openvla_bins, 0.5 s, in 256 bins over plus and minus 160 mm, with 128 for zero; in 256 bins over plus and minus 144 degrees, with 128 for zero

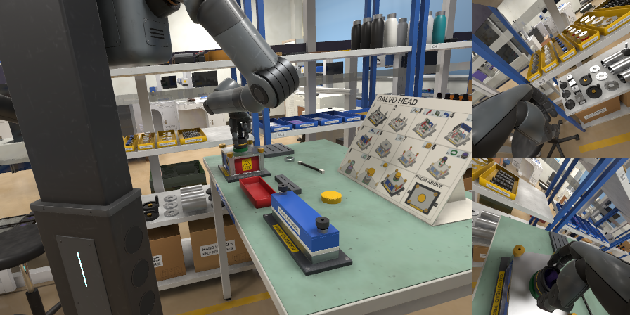R 14 -66 1133, 10 96 27, 36 -29 89, 56, tips 16 10 124, 27 82 125, 6 82 125, -14 43 57. L -565 16 1165, 10 96 27, 46 20 -87, 12, tips 16 -32 123, 25 -61 124, 6 -61 125, -13 -40 67. Base. Camera 377, -8 -96 -28

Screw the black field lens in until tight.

126 129 127 124 83 115 143 128 128 128 128 128 128 128 128 128 128 128 132 128 128 128 128 128 128 33 128 128 128 128 128 128 128 128 128 128 128 128 128 128 128
